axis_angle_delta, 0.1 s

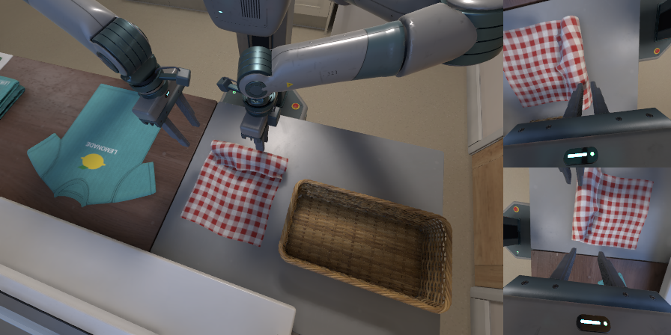R 574 16 909, 1 14 -99, 100 -2 0, 54. L 519 202 853, 1 0 -100, -100 2 -1, 19. Base. Camera 818 319 1437, -34 -19 -92, -32 94 -7

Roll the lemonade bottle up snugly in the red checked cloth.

right position: -4.6 -5.2 0.3; rotation: -0.78 0.61 -0.10 0.1; gripper: 6.0
left position: -3.2 -1.9 -2.1; rotation: -0.41 0.91 0.00 0.5
base: 0.0 0.0 0.0
